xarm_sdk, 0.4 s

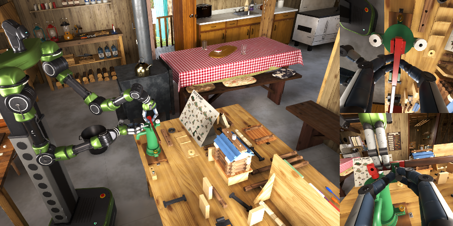R 622 -31 309, 98 19 -1, 19 -98 0, 4, tips 0 -11 145, 12 9 146, -12 12 146. L 684 20 318, -3 -4 -100, 96 29 -4, 6, tips 0 12 145, 12 -11 146, -12 -11 145. Base. Camera 845 -1279 1190, -2 84 -54, 100 -2 -7
right.set_servo_cartesian([621.9, -30.7, 309.0, 176.3, -89.3, 14.6])
right.set_gripper_position(28)
right.move_thumb(0.0, -10.6, 145.3)
right.move_index(11.5, 9.1, 146.4)
right.move_middle(-11.5, 12.4, 146.2)
left.set_servo_cartesian([683.8, 19.8, 318.4, -177.5, 1.7, 106.8])
left.set_gripper_position(38)
left.move_thumb(0.0, 11.7, 144.6)
left.move_index(11.5, -11.2, 146.0)
left.move_middle(-11.5, -10.9, 145.4)
base.move(0.0, 0.0, 0.0)

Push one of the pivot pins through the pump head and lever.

right.set_servo_cartesian([626.9, -29.3, 309.2, 179.7, -89.3, 10.9])
right.set_gripper_position(0)
right.move_thumb(0.0, -2.9, 142.4)
right.move_index(11.5, 4.7, 144.9)
right.move_middle(-11.5, 3.0, 142.5)
left.set_servo_cartesian([684.3, 20.2, 318.5, -177.5, 1.6, 106.9])
left.set_gripper_position(0)
left.move_thumb(0.0, -10.9, 133.1)
left.move_index(11.5, 10.6, 134.9)
left.move_middle(-11.5, 12.2, 133.3)
base.move(0.1, 0.1, 0.0)
